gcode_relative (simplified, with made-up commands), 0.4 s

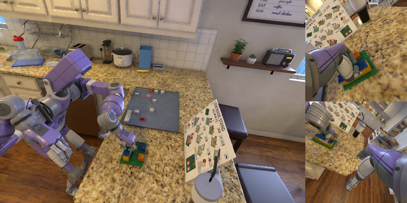R 382 -334 245, 0 0 -100, 100 0 0, 96, tips 15 -12 123, 21 106 124, 4 106 125, -13 107 122. L 584 -117 59, 0 0 -100, -99 -13 0, 1, tips 18 -35 106, 19 -59 108, 6 -44 74, -10 -40 66. Base. Camera 811 -610 782, -18 79 -58, 96 27 8

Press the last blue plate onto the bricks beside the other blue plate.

T2 G91 G1 X0.0 Y0.0 Z-8.1 A0.0 B0.0 C0.0 S1.1
